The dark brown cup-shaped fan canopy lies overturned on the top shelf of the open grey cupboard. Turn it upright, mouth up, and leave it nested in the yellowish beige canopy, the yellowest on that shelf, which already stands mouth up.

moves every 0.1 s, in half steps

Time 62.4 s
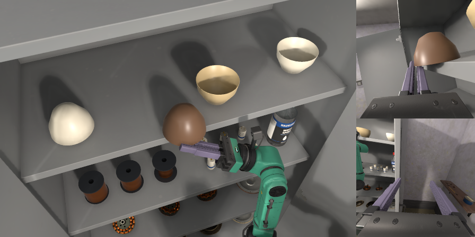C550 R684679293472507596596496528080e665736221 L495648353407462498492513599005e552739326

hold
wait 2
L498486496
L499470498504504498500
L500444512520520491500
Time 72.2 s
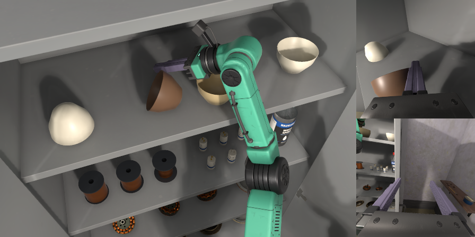C550 R684679293472507596596496528080e666736221 L479632401415542531534500594000e547668343

L484500463500478500500
L488500466500478500500
L492500473499484498500
L493498479500488500500
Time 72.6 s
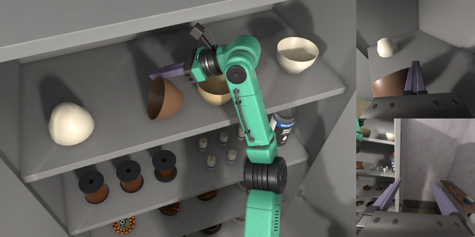C550 R684679293472507596596496528080e666736221 L477632395412542519521500598000e546667344

L495498487
hold
hold
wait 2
L494488501501502502500
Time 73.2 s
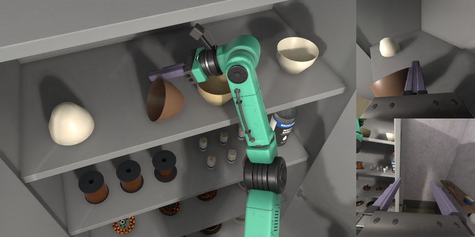C550 R684679293472507596596496528080e666736221 L477632394411542518519500598000e546668344

L489476504503506505500
L479464500512518509500
L474456494521532509500
L473456480528548505500
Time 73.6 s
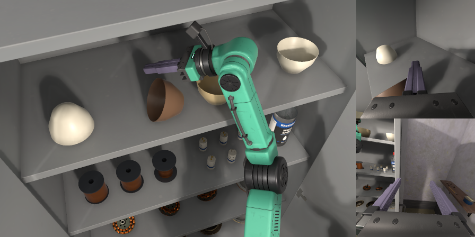C550 R684679293472507596596496528080e666736221 L473625395412536533532493594000e547667343

L474460469534558500520e522498495
L482468462538560491500e511478487
L491478462538558482500
L502490467535558472500
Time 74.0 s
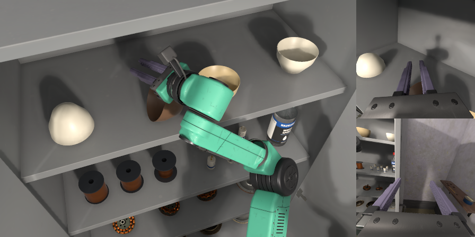C550 R684679293472507596596496528080e666736221 L470618388433527569563471572020e550663340

L516500471530556463500
L524506469524556457500
L528510469518554454500
L533512473511552453500e469436439
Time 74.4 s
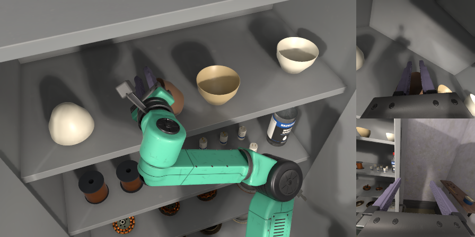C550 R684679293472507596596496528080e666736221 L475619381481522596572437529020e545650332

L536514478506550456500e475436429
L533512486501538468500e482450437
L525510491498526480500e488470457
L514506497e493486479
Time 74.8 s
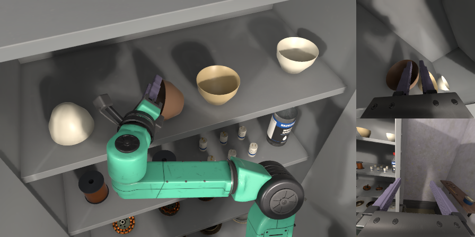C550 R684679293472507596596496528080e666736221 L481622378514520597559420508020e541639319

L504500500498504496500
L500500500499500498500
hold
L496500497
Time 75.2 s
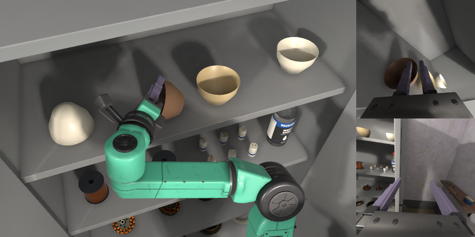C550 R684679293472507596596496528080e666736221 L482622378516521597558419508020e541639318

hold
L501502502
L507506505
L515510510
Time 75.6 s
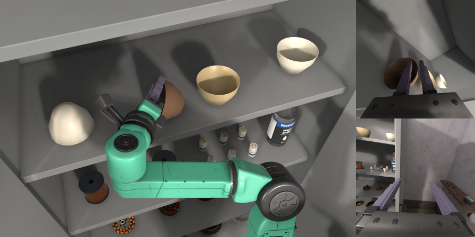C550 R684679293472507596596496528080e666736221 L483623379516521597558419508020e542639319

L519512514e524502498
L517510514501500502500e522498490
L513508507e515496490
hold
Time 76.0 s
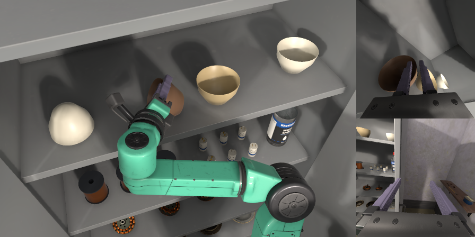C550 R684679293473507596596496528080e666736221 L487625382516520597559419507020e546639318

hold
hold
L497500499500500500480
hold
